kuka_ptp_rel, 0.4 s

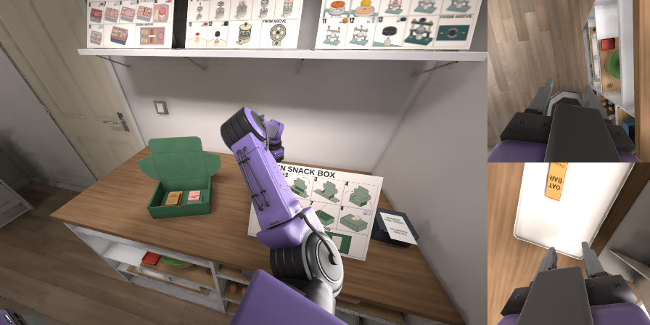R joints 127 23 -68 82 59 -72 63, 297 -708 113, -10 -7 -99, -80 60 4, 50. L joints 108 44 82 118 -66 -98 105, 484 112 166, 34 0 -94, -1 -100 0, 60. Torso joints 747. Base. Head -59 36. Camera 95 -75 618, 42 -69 -59, -86 -52 0

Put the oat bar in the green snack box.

R: PTP_REL {A1 -3.69, A2 15.27, A3 -2.91, A4 -16.31, A5 1.95, A6 -5.25, A7 14.72}
